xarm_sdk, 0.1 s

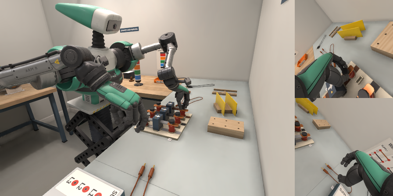R 462 -326 990, -1 0 -100, 94 35 -1, 32, tips 15 23 124, 24 71 125, 7 71 126, -10 40 66, -22 39 59. L 482 112 868, 0 0 -100, -32 -95 0, 17, tips 15 -31 124, 24 -63 125, 7 -63 125, -9 -40 60, -20 -39 54. Base. Camera 701 -630 1216, -47 81 -36, 88 48 -6
right.set_servo_cartesian([461.9, -325.8, 989.6, -179.3, -0.3, 110.2])
right.set_gripper_position(285)
right.move_thumb(14.8, 23.4, 124.1)
right.move_index(24.2, 70.6, 125.0)
right.move_middle(6.6, 70.6, 125.7)
right.move_ring(-10.2, 40.3, 65.8)
right.move_little(-21.6, 38.7, 59.1)
left.set_servo_cartesian([482.4, 111.9, 867.5, -180.0, -0.3, -18.8])
left.set_gripper_position(148)
left.move_thumb(14.8, -31.1, 124.1)
left.move_index(23.6, -62.9, 125.3)
left.move_middle(6.7, -62.6, 124.6)
left.move_ring(-9.4, -39.8, 60.5)
left.move_little(-20.5, -39.0, 54.4)
base.move(0.0, 0.0, 0.0)

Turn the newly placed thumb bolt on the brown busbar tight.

right.set_servo_cartesian([462.1, -325.2, 989.5, -179.3, -0.2, 110.2])
right.set_gripper_position(287)
right.move_thumb(14.7, 22.8, 124.1)
right.move_ring(-10.3, 40.0, 66.1)
right.move_little(-20.8, 38.9, 58.6)
left.set_servo_cartesian([482.7, 113.1, 868.1, -180.0, -0.3, -46.8])
left.set_gripper_position(15)
left.move_thumb(19.3, -65.5, 108.1)
left.move_index(20.6, -43.9, 117.8)
left.move_middle(5.7, -46.0, 117.0)
left.move_ring(-9.5, -40.4, 57.8)
left.move_little(-20.5, -39.0, 53.1)
base.move(-0.1, 0.1, 0.0)
